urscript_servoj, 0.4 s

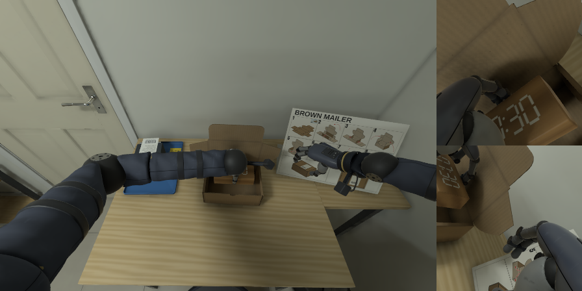R joints 80 79 -108 113 58 -15 12, 509 -308 191, 27 4 -96, 75 61 24, 50, tips 15 14 124, 24 79 125, 6 79 125, -10 40 66, -21 39 59. L joints 63 10 -91 90 27 -79 84, 527 -64 129, -1 0 -100, -100 6 1, 65, tips 15 -5 125, 24 -85 125, 7 -85 125, -10 -43 56, -22 -42 51. Torso joints 788. Base. Head 0 48. Camera 130 0 718, 67 0 -74, 0 -100 0
servoj([1.3909, 1.3747, -1.8763, 1.9654, 1.0082, -0.2610, 0.2135]) # right
rq_move(122) # right
set_thumb([0.015, 0.014, 0.124]) # right
set_index([0.024, 0.079, 0.125]) # right
set_middle([0.006, 0.079, 0.125]) # right
set_ring([-0.010, 0.040, 0.066]) # right
set_little([-0.021, 0.039, 0.059]) # right
servoj([1.1075, 0.1684, -1.5896, 1.5736, 0.4745, -1.3756, 1.4604]) # left
rq_move(82) # left
set_thumb([0.015, -0.005, 0.125]) # left
set_index([0.024, -0.085, 0.125]) # left
set_middle([0.007, -0.085, 0.125]) # left
set_ring([-0.010, -0.043, 0.056]) # left
set_little([-0.022, -0.042, 0.051]) # left
set_torso([0.788])
set_base([0.000, 0.000, 0.0000])
set_head([-0.0016, 0.8360])

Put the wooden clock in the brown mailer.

servoj([1.3907, 1.3760, -1.8773, 1.9652, 1.0095, -0.2588, 0.2116]) # right
set_index([0.023, 0.079, 0.125]) # right
set_middle([0.006, 0.080, 0.126]) # right
servoj([1.0199, 0.1425, -1.6469, 1.4497, 0.3854, -1.2591, 1.4908]) # left
rq_move(121) # left
set_thumb([0.017, -0.036, 0.121]) # left
set_index([0.023, -0.069, 0.124]) # left
set_middle([0.006, -0.070, 0.122]) # left
set_ring([-0.010, -0.043, 0.055]) # left
set_little([-0.021, -0.041, 0.052]) # left
set_base([0.000, 0.000, 0.0001])
set_head([-0.0040, 0.8379])
